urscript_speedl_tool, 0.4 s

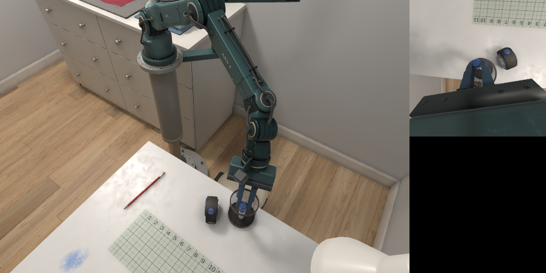R 100 659 304, -13 91 -39, -95 1 32, 17. Camera 789, -1 78 63, 100 1 0

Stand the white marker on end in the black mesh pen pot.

speedl(in_tool([0.000, 0.000, -0.001, 0.00, 0.00, 0.00]), a=5)
rq_move(169)
